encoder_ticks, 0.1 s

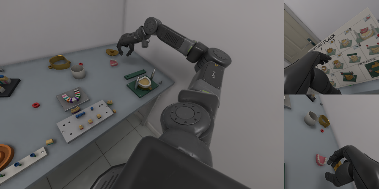R joints 74 97 -56 91 108 -52 -39, 486 -566 858, 19 -16 -97, 89 44 10, 19, tips 15 30 124, 23 64 126, 6 64 125, -10 40 66, -22 39 60. L joints 76 116 -38 141 82 -50 44, 397 362 970, 34 0 -94, -94 0 -34, 96, tips 15 12 123, 21 -106 124, 4 -106 125, -13 -107 122, -28 -104 102. Torso joints 134. Base. Head -60 43. Camera 152 -73 1202, 19 -63 -75, -84 -50 21
2893,3150,1407,3086,3272,1460,1601,19,15,30,124,23,64,126,6,64,125,-10,40,66,-22,39,60,2912,3364,1619,3655,2980,1474,2553,96,15,12,123,21,-106,124,4,-106,125,-13,-107,122,-28,-104,102,134,0,0,2048,1368,2536

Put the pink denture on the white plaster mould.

2950,2962,1471,2847,3274,1201,1438,20,15,29,124,23,64,125,7,64,125,-10,41,67,-21,39,60,2912,3364,1619,3655,2980,1474,2553,96,15,12,123,21,-106,124,4,-106,125,-13,-107,122,-28,-104,102,134,0,0,2048,1368,2536
